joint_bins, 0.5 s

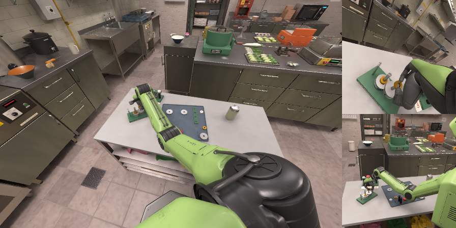R joints 45 -3 65 -73 -9, 709 -118 76, 1 -5 -100, 99 16 0, 9, tips 17 30 107, 18 63 108, 6 45 62, -10 43 56. Torso joints 578. Head -28 49. Camera 119 -37 633, 58 -31 -75, -48 -88 0

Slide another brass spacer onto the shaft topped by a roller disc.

126 128 124 135 129 0 128 128 128 128 128 128 128 128 128 128 128 128 128 128 128
